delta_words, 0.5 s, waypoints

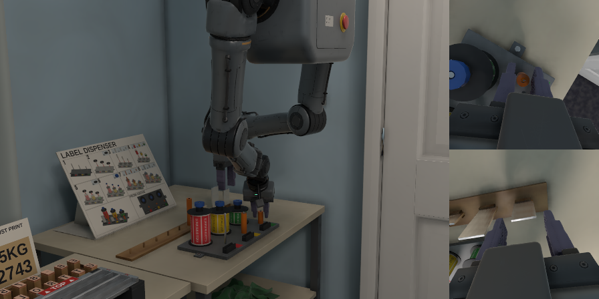R -1 472 1883, 0 100 0, 52 0 85, 58. L 110 519 1687, 10 87 49, 98 0 -20, 26. Base. Camera 1347, 0 18 98, 100 2 0

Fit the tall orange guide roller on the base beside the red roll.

R left 1 down 1 tipaway 0 L up 14 tipaway 0 open 4 B500500500
